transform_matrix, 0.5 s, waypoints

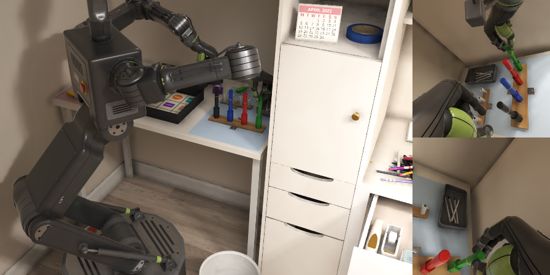R 559 -132 140, -1 1 -100, 99 12 -1, 6, tips 15 36 124, 23 58 125, 6 57 124, -10 40 63, -21 39 57. L 438 51 193, 0 -1 -100, -94 34 0, 8, tips 15 -30 125, 15 -64 126, 6 -43 74, -10 -40 66, -22 -40 59. Base. Camera -402 -1419 1006, 41 73 -55, 87 -49 0
right matrix: -0.118 0.993 -0.007 0.559 0.993 0.119 0.006 -0.132 0.006 -0.007 -1.000 0.140; gripper: 0.006; thumb: 0.015 0.036 0.124; index: 0.023 0.058 0.125; middle: 0.006 0.057 0.124; ring: -0.010 0.040 0.063; little: -0.021 0.039 0.057
left matrix: -0.340 -0.940 -0.005 0.438 -0.940 0.340 -0.007 0.051 0.008 0.002 -1.000 0.193; gripper: 0.008; thumb: 0.015 -0.030 0.125; index: 0.015 -0.064 0.126; middle: 0.006 -0.043 0.074; ring: -0.010 -0.040 0.066; little: -0.022 -0.040 0.059
base: 0.000 0.000 0.000

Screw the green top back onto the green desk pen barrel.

right matrix: 0.856 0.517 -0.005 0.560 0.517 -0.856 0.001 -0.131 -0.004 -0.003 -1.000 0.140; gripper: 0.000; thumb: 0.017 0.051 0.118; index: 0.022 0.049 0.122; middle: 0.005 0.050 0.121; ring: -0.010 0.040 0.058; little: -0.021 0.040 0.053
left matrix: -0.340 -0.940 -0.005 0.438 -0.940 0.340 -0.006 0.052 0.007 0.002 -1.000 0.193; index: 0.015 -0.063 0.126; ring: -0.010 -0.041 0.066; little: -0.021 -0.040 0.059
